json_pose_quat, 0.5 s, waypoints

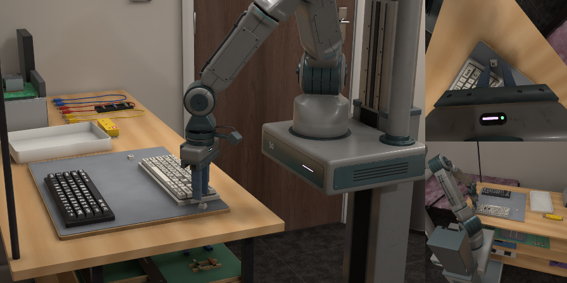R 455 130 54, 1 -1 -100, 72 70 0, 27. Base. Camera 988 1479 646, -37 -88 -31, -92 39 0
{"arm": {"position": [0.455, 0.130, 0.054], "rotation": [0.004, 0.389, 0.921, -0.002], "gripper": 0.027}, "base": [0.000, 0.000, 0.000]}

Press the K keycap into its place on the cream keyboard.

{"arm": {"position": [0.454, 0.129, 0.055], "rotation": [0.005, 0.093, 0.996, -0.001]}}
